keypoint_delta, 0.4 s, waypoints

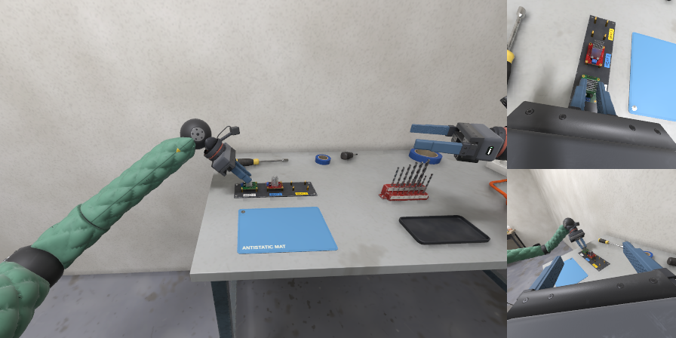R 387 178 477, -87 7 49, 49 0 87, 110. L -22 363 598, 69 72 4, 5 1 -100, 19. Camera 416, 0 49 87, 100 0 0

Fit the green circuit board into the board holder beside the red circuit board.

R500500500500499500500499500 L500500499501501475498501525
